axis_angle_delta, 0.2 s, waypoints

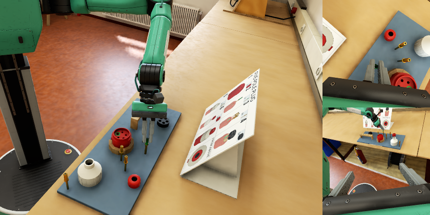R 371 -232 366, 27 80 -54, 94 -34 -4, 110. L 680 357 93, 46 -22 -86, -42 -91 0, 9. Camera 1153 49 652, -65 47 -60, 50 86 13

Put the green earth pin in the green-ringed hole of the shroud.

right position: 0.0 -0.1 0.0
left position: -2.3 -1.7 4.5; rotation: 0.00 -0.74 -0.67 0.4; gripper: 0.0
